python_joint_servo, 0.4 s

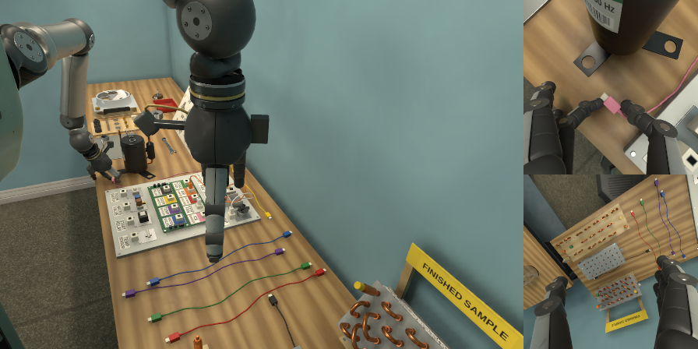R joints 141 20 -128 94 -72 46 65, 540 -147 522, 0 0 -100, 0 100 0, 126, tips 0 -75 145, 23 74 147, 0 74 147, -23 74 147. L joints 28 92 -134 95 28 -25 -121, 35 681 22, 17 38 -91, 90 -43 -1, 24, tips 0 24 145, 23 -84 143, 0 -18 146, -23 -81 144. Torso joints 927. Base. Camera 574 -517 807, 4 85 -53, 100 -2 5
right.servo_j([2.457, 0.348, -2.226, 1.632, -1.248, 0.798, 1.137])
right.gripper.move(0.126)
right.move_thumb(0.000, -0.075, 0.145)
right.move_index(0.023, 0.074, 0.147)
right.move_middle(0.000, 0.074, 0.147)
right.move_ring(-0.023, 0.074, 0.147)
left.servo_j([0.486, 1.605, -2.338, 1.663, 0.488, -0.435, -2.106])
left.gripper.move(0.024)
left.move_thumb(0.000, 0.024, 0.145)
left.move_index(0.023, -0.084, 0.143)
left.move_middle(0.000, -0.018, 0.146)
left.move_ring(-0.023, -0.081, 0.144)
torso.move(0.927)
base.move(0.000, 0.000, 0.000)

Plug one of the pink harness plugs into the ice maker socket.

right.servo_j([2.457, 0.346, -2.226, 1.632, -1.248, 0.798, 1.138])
left.servo_j([0.271, 1.534, -2.267, 1.544, 0.705, -0.340, -2.305])
left.gripper.move(0.009)
left.move_thumb(0.000, 0.017, 0.143)
left.move_index(0.023, -0.082, 0.144)
left.move_middle(0.000, -0.008, 0.143)
left.move_ring(-0.023, -0.080, 0.144)
